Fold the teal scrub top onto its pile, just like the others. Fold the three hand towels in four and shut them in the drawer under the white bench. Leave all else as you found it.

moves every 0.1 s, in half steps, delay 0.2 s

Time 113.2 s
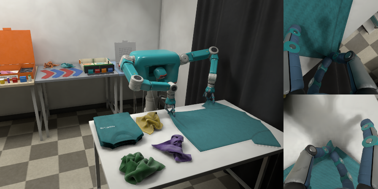C523 R561693628500600500593500537000t500493621i575500622m500506621r425500622e494626609 L663693700500600500407500464000t500506621i575500622m500494620r424500622e675595755

R474492520 L473494522
R476494519 L474492520
R478494516 L478492516
R483496514 L484494512
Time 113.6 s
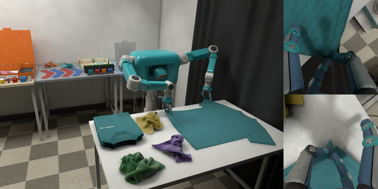C523 R556692632500600500593500537000t500493621i575500622m500506621r425500622e490626607 L658692704500600500407500463000t500506621i575500622m500494620r424500622e674592756

R486496509 L488496511
hold
hold
hold
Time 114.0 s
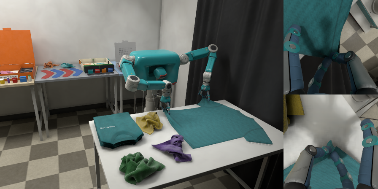C523 R554692634500600500593500537000t500493621i575500622m500506621r425500622e488626607 L655692705500600500407500463000t500506621i575500622m500494620r424500622e674591757

R500498503
hold
hold
L499498502
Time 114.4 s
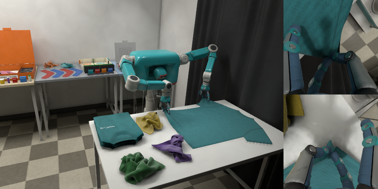C523 R554692634500600500593500537000t500493621i575500622m500506621r425500622e488626607 L656692705500600500407500463000t500506621i575500622m500494620r424500622e674591757

hold
hold
hold
hold
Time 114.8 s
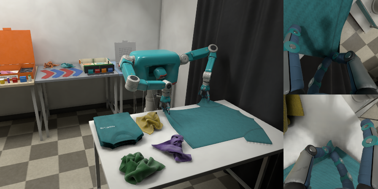C523 R554692634500600500593500537000t500493621i575500622m500506621r425500622e488626607 L655692705500600500407500463000t500506621i575500622m500494620r424500622e674591757

B499500500
B492500500
B478500500
B464500500
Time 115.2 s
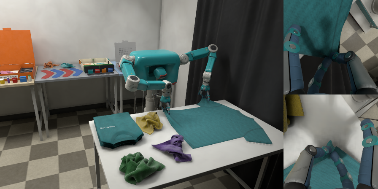C523 R553692635500600500593500536000t500493621i575500622m500506621r425500622e488626608 L655692706500600501407500464000t500506621i575500622m500494620r424500622e673591758

B453499503
B446499503
B443499502
B445499502
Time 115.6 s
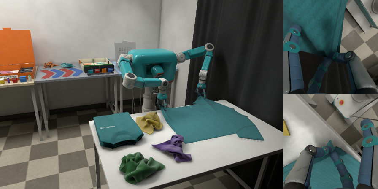C523 R546692653500600500593500536000t500493621i575500622m500506621r425500622e480626626 L648692724500600500407500464000t500506621i575500622m500494620r424500622e667591775

B452499502
B464499502
B478499502
hold
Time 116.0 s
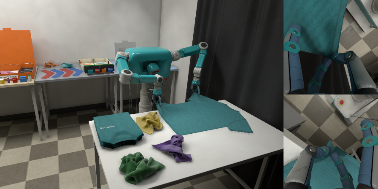C523 R539691673500600500593500536000t500493621i575500622m500506621r425500622e473626645 L640692744500600500407500464000t500506621i575500622m500494620r424500622e659591794

hold
hold
hold
hold
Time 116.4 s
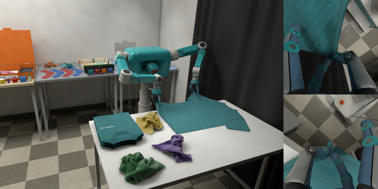C523 R539692673500600500593500537000t500493621i575500622m500506621r425500622e473626647 L640692744500600500407500464000t500506621i575500622m500494620r424500622e658591796

hold
hold
hold
hold
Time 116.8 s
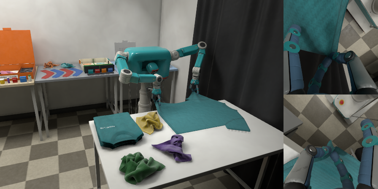C523 R539692673500600500593500537000t500493621i575500622m500506621r425500622e473626647 L640692745500600500407500464000t500506621i575500622m500494620r424500622e658591796

B500500500
hold
L500496500
R498494499 L500490497
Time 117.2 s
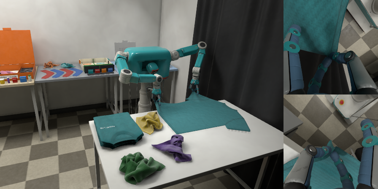C523 R539692673500600500593500537000t500493621i575500622m500506621r425500622e473626647 L640692745500600500407500464000t500506621i575500622m500494620r424500622e659591796

R500492497 L501480493
R501488493 L503468487
R501484490 L504460483
R501482487 L505452476
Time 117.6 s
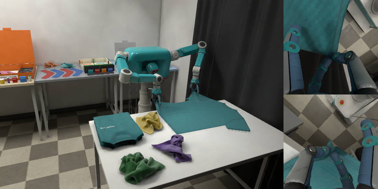C523 R539690672500600500593500537000t500493621i575500622m500506621r425500622e473626646 L641687742500600500407500464000t500506621i575500622m500494620r424500622e658589796

R502480486 L508448473
R503480484 L511446469
R503480484 L512446468
R503480487 L513446466
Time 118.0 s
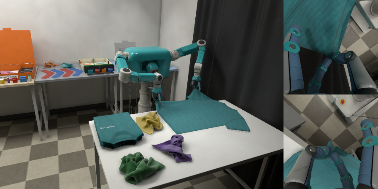C523 R539687669500600500593500537000t500493621i575500622m500506621r425500622e472623646 L642678737500600500407500463000t500506621i575500622m500494620r424500622e657585796

R506480487 L515448465
R506482487 L513450464
R506482484 L514452462
R504484483 L515454458
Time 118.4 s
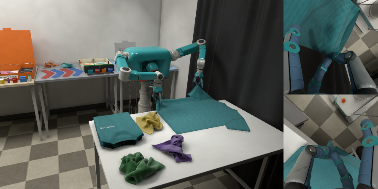C523 R541683666500600500593500537000t500493621i575500622m500506621r425500622e472621645 L645667729500600500407500463000t500506621i575500622m500494620r424500622e657585795

R507484482 L518458455
R507484482 L518462455
R509486481 L519464453
R507488480 L521468449
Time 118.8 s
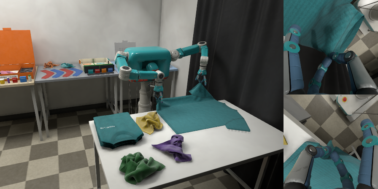C523 R542680662500600500593500537000t500493621i575500622m500506621r425500622e473619645 L650657719500600500407500463000t500506621i575500622m500494620r424500622e660590790

R507490480 L520474446
R510492479 L522480445498500499500
R510494479 L522484445
R507494480 L523488443
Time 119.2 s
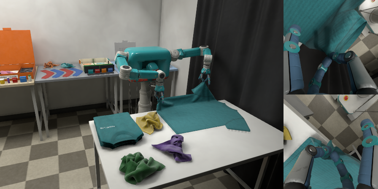C523 R544678657500600500593500537000t500493621i575500622m500506621r425500622e473618645 L654652707500600500407500463000t500506621i575500622m500494620r424500622e663598780

R507494480 L522490445
R507496480 L519490450
R506496484 L517492456
R505496488 L512496468
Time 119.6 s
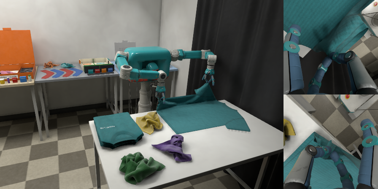C523 R546678652500600500593500537000t500493621i575500622m500506621r425500622e474617645 L659651695500600500407500463000t500506621i575500622m500494620r424500622e664604769

R504496493 L508498478
L504496490
hold
hold
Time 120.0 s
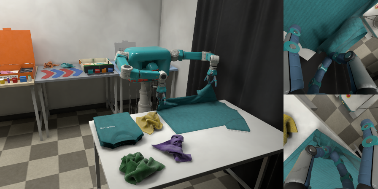C523 R547678651500600500593500537000t500493621i575500622m500506621r425500622e475617645 L661651691500600500407500463000t500506621i575500622m500494620r424500622e664606763

R499498502
hold
hold
hold
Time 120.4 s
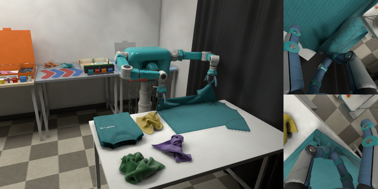C523 R547678651500600500593500537000t500493621i575500622m500506621r425500622e475617645 L661650691500600500407500463000t500506621i575500622m500494620r424500622e664606763

hold
hold
hold
hold
hold
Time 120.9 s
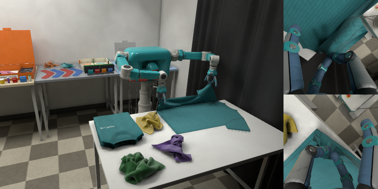C523 R547678651500600500593500537000t500493621i575500622m500506621r425500622e475617645 L661650691500600500407500463000t500506621i575500622m500494620r424500622e664606763

R496498505 L497498500 B501500501
R495498506 L496498505 B503500502
R495498509 L495498506 B504500504
R494496510 L495496509 B505500506
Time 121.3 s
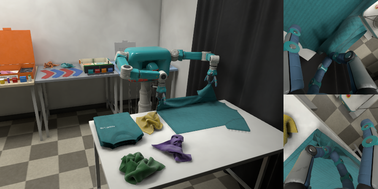C523 R546678651500600500593500537000t500493621i575500622m500506621r425500622e475617645 L660651691500600500407500463000t500506621i575500622m500494620r424500622e664606763

R490496515 L492496512 B507500508
R487496518500502500500 L491496513500502500500 B509500509
R487498518 L488498511 B510501510
R484498518500502500500 L486498509500502500500 B510501510
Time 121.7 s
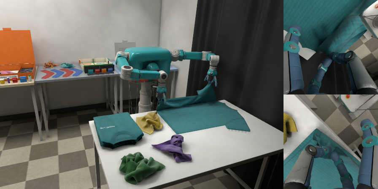C523 R547678651500600500593500538000t500493621i575500622m500506621r425500622e476617641 L661651692500600500407500462000t500506621i575500622m500494620r424500622e665605764

R480498522500504500500 L485496508500504500500 B511502509
R475496524500506500500 L482496505500504500500 B513502509
R474498522 L482496505500504500500 B514503510
R475498523500504500500 L480498506500504500500 B515503509
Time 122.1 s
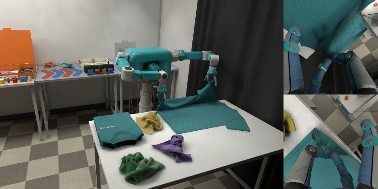C523 R548678651500600500592500538000t500493621i575500622m500506621r425500622e478618634 L661650694500600500408500461000t500506621i575500622m500494620r424500622e666605765

R472496526500506500500 L479496507500506500500 B515504508
R467496527500506500500e482494496 L477496503500506500500 B515504507
R467498526501506501500 L477498502500506500500 B516505507
R468498527501506501500 L476498504500506500500 B517506507
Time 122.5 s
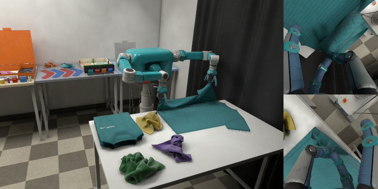C523 R548678652500600500592500539000t500493621i575500622m500506621r425500622e481618625 L661650694500600500408500461000t500506621i575500622m500494620r424500622e667605766

R468498527500506500500 L476498506500506500500e499492501 B517506506
R466496525500506500500 L474498501500506500500 B517507502
R464496529500506500500 L473496500500508500500 B517507503
R467496529500506500500 L476496502500506500500 B517508502
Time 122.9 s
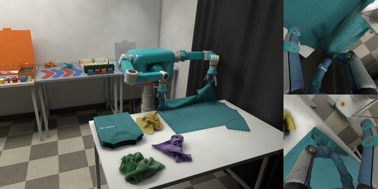C523 R548678651500600500592500539000t500493621i575500622m500506621r425500622e486618615 L661650694500600500408500461000t500506621i575500622m500494620r424500622e669604766

R468498527498506501500 L477496504500506500500 B517508502
R468498527500506500500 L477496503500506500500 B517509501
R469498525500506500500 L476498502498506501500 B516509499
R469498525500506500500 L478498502498506501500 B516510499
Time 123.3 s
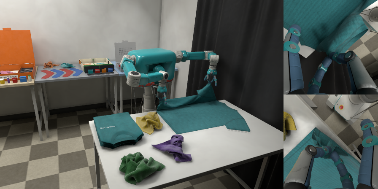C523 R548678651500600500592500539000t500493621i575500622m500506621r425500622e492619607 L661650694500600500408500461000t500506621i575500622m500494620r424500622e670604766

R471498525500506500500 L480498503500506500500 B516510499
R474498522501506502500 L481496504 B515510498
R476498521501504502500 L481496502500504500500 B514511497
R475496521500504500500 L482496503500504500500 B513511498
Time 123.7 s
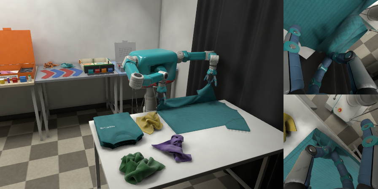C523 R547678651500600500592500538000t500493621i575500622m500506621r425500622e497620600 L661651693500600500408500462000t500506621i575500622m500494620r424500622e672604764

R480496520 L485498506500504500500 B512511497
R483498514500504500500 L486498505500504500500 B511511498
R485498513 L488496504 B510512499
R488496514 L491496504500502500500 B508512499
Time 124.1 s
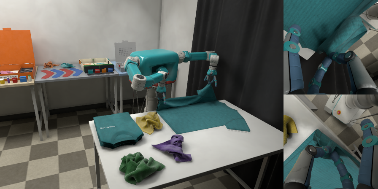C523 R546678651500600500593500537000t500493621i575500622m500506621r425500622e501621596 L660651692500600500407500463000t500506621i575500622m500494620r424500622e674604763

R491496511 L492496506 B507512498
R493498507 B506512499
L497498502
B503512499
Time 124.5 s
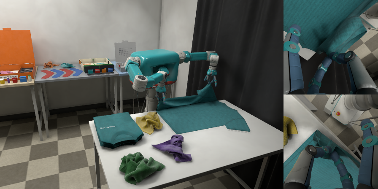C523 R546678651500600500593500537000t500493621i575500622m500506621r425500622e502622594 L660650691500600500407500463000t500506621i575500622m500494620r424500622e675604762

R498496504
L499496506
hold
R502498499
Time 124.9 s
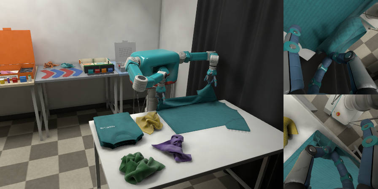C523 R546678652500600500593500537000t500493621i575500622m500506621r425500622e502622594 L660650691500600500407500463000t500506621i575500622m500494620r424500622e675604761

hold
hold
hold
B500500500
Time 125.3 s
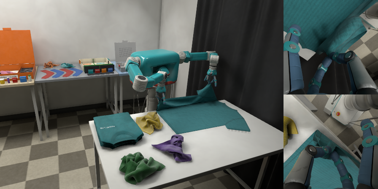C523 R546678651500600500593500537000t500493621i575500622m500506621r425500622e502622594 L660650691500600500407500463000t500506621i575500622m500494620r424500622e675604762

hold
hold
hold
hold
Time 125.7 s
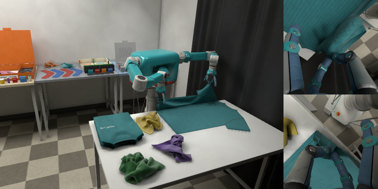C523 R545678652500600500593500537000t500493621i575500622m500506621r425500622e502622595 L660650692500600500407500463000t500506621i575500622m500494620r424500622e675604762

hold
hold
hold
hold
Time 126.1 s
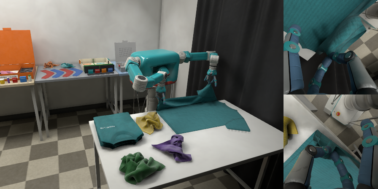C523 R546678652500600500593500537000t500493621i575500622m500506621r425500622e502622594 L660650691500600500407500463000t500506621i575500622m500494620r424500622e675604762

hold
hold
hold
hold
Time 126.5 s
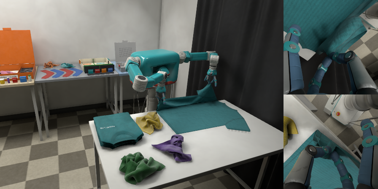C523 R546678651500600500593500537000t500493621i575500622m500506621r425500622e502622594 L660650691500600500407500463000t500506621i575500622m500494620r424500622e675604761

hold
hold
hold
hold
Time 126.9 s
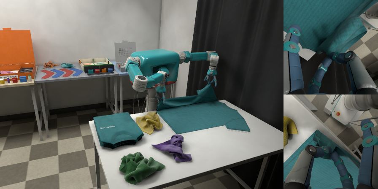C523 R546678651500600500593500537000t500493621i575500622m500506621r425500622e502622594 L660650691500600500407500464000t500506621i575500622m500494620r424500622e675604761

hold
hold
hold
R500500497 L501500494
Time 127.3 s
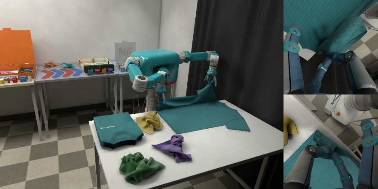C523 R546678651500600500593500537000t500493621i575500622m500506621r425500622e502622594 L660650691500600500407500463000t500506621i575500622m500494620r424500622e675604761

R503502493 L504504485
R504504488 L509508474
R506504484 L513512466
R506506481 L515516460
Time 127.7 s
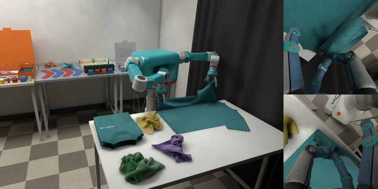C523 R547679649500600500593500537000t500493621i575500622m500506621r425500622e501622594 L662652687500600500407500463000t500506621i575500622m500494620r424500622e675606758

R507508478 L516518454
R507510478 L517522451
R508510480 L518524453
R508510480 L516524454
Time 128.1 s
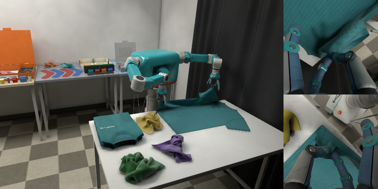C523 R548681645500600500593500537000t500493621i575500622m500506621r425500622e499622593 L665656678500600500407500463000t500506621i575500622m500494620r424500622e676611749

R508510480 L516524457499500498500
R506510481 L516526457
R507510483 L516528457
R506512484 L516530457
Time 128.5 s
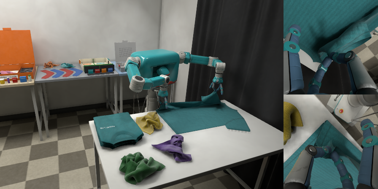C523 R550684640500600500593500537000t500493621i575500622m500506621r425500622e497622593 L669663667500600500407500463000t500506621i575500622m500494620r424500622e675615740

R504512485 L516534460
R504512488 L513536464
R505510489 L512538465
R504510492 L511542468
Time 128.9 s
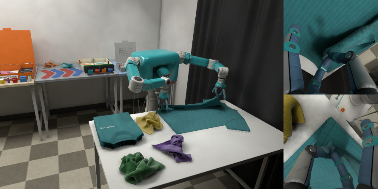C523 R551687637500600500593500537000t500493621i575500622m500506621r425500622e495623593 L673670659500600500407500463000t500506621i575500622m500494620r424500622e673620732

R504512492 L509544471
R504512492 L510546476
R501512492 L509548479
R501514492 L506550481
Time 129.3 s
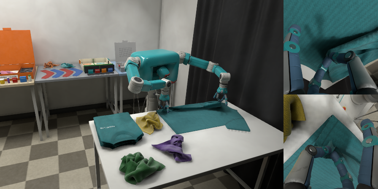C523 R552690635500600500593500537000t500493621i575500622m500506621r425500622e495625593 L675680653500600500407500463000t500506621i575500622m500494620r424500622e670625725

R501514494 L506550484
R500516497 L504546488
R500518497 L503538490
R500516497 L500530493
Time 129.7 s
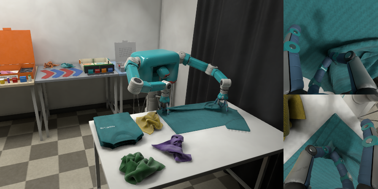C523 R553693633500600500593500537000t500493621i575500622m500506621r425500622e494626594 L677691649500600500407500463000t500506621i575500622m500494620r424500622e667630720

R499512498 L499520496
hold
R498500501 L500500503
hold
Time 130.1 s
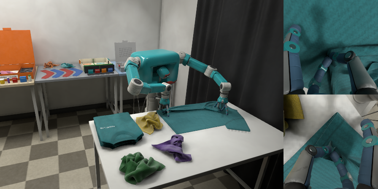C523 R553696633500600500593500537000t500493621i575500622m500506621r425500622e494628594 L677696648500600500407500463000t500506621i575500622m500494620r424500622e665632719

hold
hold
hold
R500494503 L498492501
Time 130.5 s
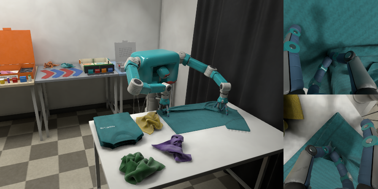C523 R553696633500600500593500537000t500493621i575500622m500506621r425500622e494628594 L677696648500600500407500463000t500506621i575500622m500494620r424500622e665633719

R498492504 L498488504e506488501
R497488507 L496482505
R494484509 L497478507
R494482512 L496474508
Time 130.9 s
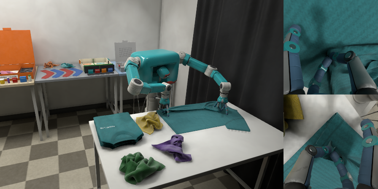C523 R553695633500600500593500537000t500493621i575500622m500506621r425500622e494628594 L677695648500600500407500463000t500506621i575500622m500494620r424500622e666631719

R495480513 L495470511
R494480516 L495470513
R491480519 L496474515
R491484521 L494480519
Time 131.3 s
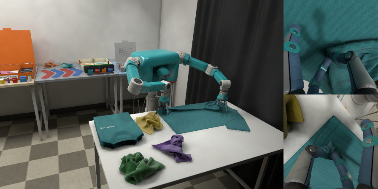C523 R551691637500600500593500537000t500493621i575500622m500506621r425500622e495626594 L676689651500600500407500463000t500506621i575500622m500494620r424500622e668628722

R490490524 L493490522
R492500520 L494506519
R493508515 L495518513
R496514508 L497524510
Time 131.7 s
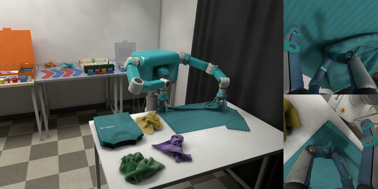C523 R550691641500600500593500537000t500493621i575500622m500506621r425500622e496627594 L675689654500600500407500463000t500506621i575500622m500494620r424500622e670628726

R496516505 L499524506
R497518502 L500524503
R498516501 L499520498
R500512500 L499514498
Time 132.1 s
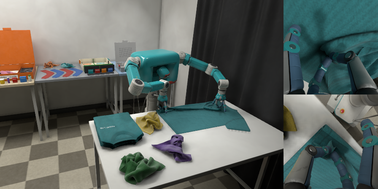C523 R549694641500600500593500537000t500493621i575500622m500506621r425500622e496629595 L675694655500600500407500463000t500506621i575500622m500494620r424500622e669631727

R500508500 L500508500
L500502500
hold
hold
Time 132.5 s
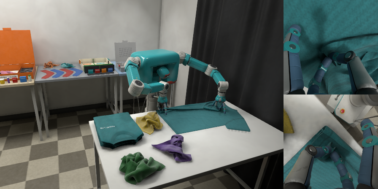C523 R549696641500600500593500537000t500493621i575500622m500506621r425500622e495631595 L675696655500600500407500463000t500506621i575500622m500494620r424500622e668632726

hold
R500494497503500500500 L500496500
R502490496510500503500 L500494497
R504488492513500505500 L501492494
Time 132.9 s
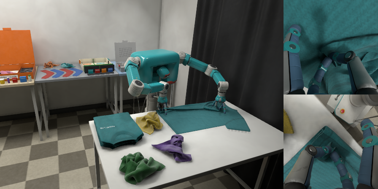C523 R549696641499600502593500537000t500493621i575500622m500506621r425500622e495630595 L675696655500600500407500463000t500506621i575500622m500494620r424500622e668632726

R505484489517500507500 L501490492
R504482485524500510500 L502490489
R504480485527500510500 L502490489
R504482488527500510500 L503492490
